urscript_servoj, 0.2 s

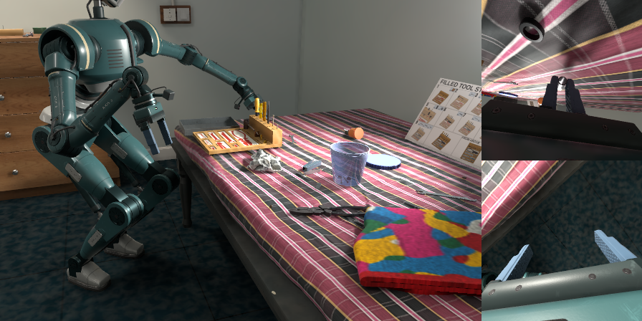R joints 22 31 -2 118 35 -115 4, 454 -315 178, 34 0 -94, 22 -97 8, 110. L joints 26 75 -55 54 144 -30 110, 464 648 33, 68 -7 -73, 10 99 0, 15. Torso joints 202. Base. Camera 1107 -1369 575, -34 88 -34, 93 36 0
servoj([0.3765, 0.5433, -0.0340, 2.0681, 0.6062, -2.0003, 0.0723]) # right
rq_move(0) # right
servoj([0.4554, 1.3124, -0.9661, 0.9426, 2.5160, -0.5264, 1.9216]) # left
rq_move(221) # left
set_torso([0.202])
set_base([0.000, 0.000, 0.0000])

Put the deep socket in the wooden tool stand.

servoj([0.5235, 1.4247, -1.0025, 1.0811, 2.3797, -0.6034, 2.0283]) # left
rq_move(254) # left
set_base([0.000, 0.000, -0.0002])
